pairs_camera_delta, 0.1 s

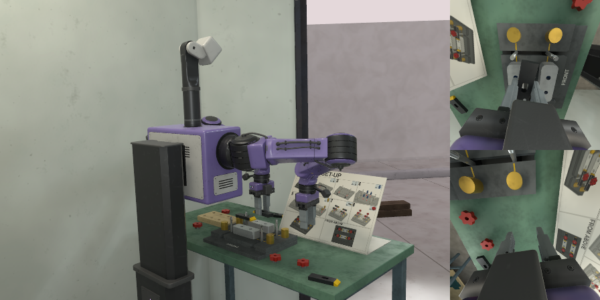R 315 280 1613, 3 99 14, 65 -13 75, 48. L 153 248 1726, 4 99 13, -84 11 -54, 30. Base. Camera 613, -4 -99 -13

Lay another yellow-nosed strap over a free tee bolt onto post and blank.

R: position x=+13 y=+20 z=-69 rotation rx=-0.2 ry=-1.4 rz=-0.5 | L: position x=-10 y=+1 z=-62 rotation rx=-0.3 ry=-7.4 rz=-1.0 grip=-30 | base forward=+0 left=+0 turn_left=+0.0
